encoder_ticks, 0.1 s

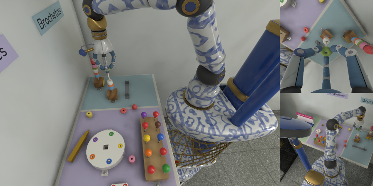R joints -24 29 -50 88 23 74 48, 526 -94 207, 0 0 -100, 22 -97 0, 28, tips 0 -22 146, 18 10 146, -21 12 146. Torso joints 519. Base. Camera 398 449 576, -5 -70 -71, -100 6 0
1776,2373,1478,3045,2305,2893,2596,28,0,-22,146,18,10,146,-21,12,146,519,0,0,2048

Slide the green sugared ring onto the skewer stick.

1776,2381,1485,3066,2313,2864,2592,13,0,-17,144,11,7,143,-15,9,144,519,0,0,2048
